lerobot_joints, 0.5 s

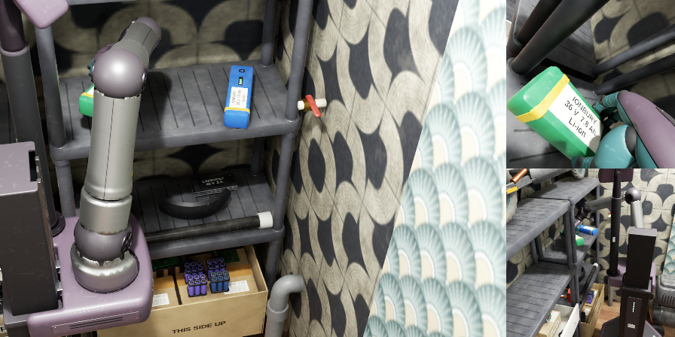R joints -55 18 18 93 35 52 -97, 141 503 557, 14 21 -97, -83 56 1, 60, tips 17 13 125, 21 88 126, 4 88 126, -12 88 122, -28 103 103. Torso joints 630. Camera 19 -1063 1706, 23 70 -67, 96 -25 7
{"j1.pos": -54.6, "j2.pos": 17.7, "j3.pos": 18.1, "j4.pos": 92.8, "j5.pos": 35.0, "j6.pos": 51.7, "j7.pos": -97.5, "grip.pos": 62, "thumb_x.pos": 16.8, "thumb_y.pos": 13.2, "thumb_z.pos": 124.8, "index_x.pos": 21.2, "index_y.pos": 87.9, "index_z.pos": 125.6, "middle_x.pos": 4.0, "middle_y.pos": 87.9, "middle_z.pos": 125.5, "ring_x.pos": -12.1, "ring_y.pos": 87.8, "ring_z.pos": 121.9, "little_x.pos": -28.1, "little_y.pos": 103.1, "little_z.pos": 103.0, "t1.pos": 630.2}

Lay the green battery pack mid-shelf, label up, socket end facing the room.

{"j1.pos": -57.8, "j2.pos": 9.0, "j3.pos": 13.4, "j4.pos": 101.5, "j5.pos": 29.3, "j6.pos": 38.1, "j7.pos": -73.5, "grip.pos": 47, "thumb_x.pos": 13.8, "thumb_y.pos": 51.2, "thumb_z.pos": 113.8, "index_x.pos": 20.0, "index_y.pos": 65.9, "index_z.pos": 123.5, "middle_x.pos": 5.0, "middle_y.pos": 75.0, "middle_z.pos": 123.5, "ring_x.pos": -12.6, "ring_y.pos": 82.3, "ring_z.pos": 121.6, "little_x.pos": -28.1, "little_y.pos": 103.1, "little_z.pos": 103.0, "t1.pos": 630.7}
